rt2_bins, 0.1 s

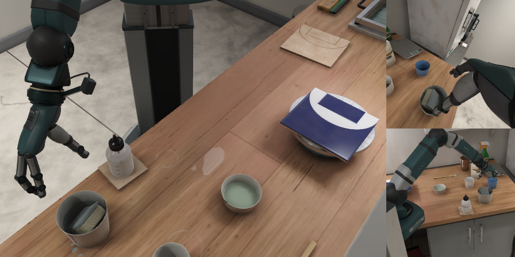R 721 -175 226, 19 27 -94, 74 -67 -5, 94, tips 15 -8 124, 22 100 126, 4 101 125. Camera 1136 52 798, -67 5 -74, 6 100 0

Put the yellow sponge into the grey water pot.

1 128 128 128 128 128 128 5 128 128 128 128 128 128 128 128 128
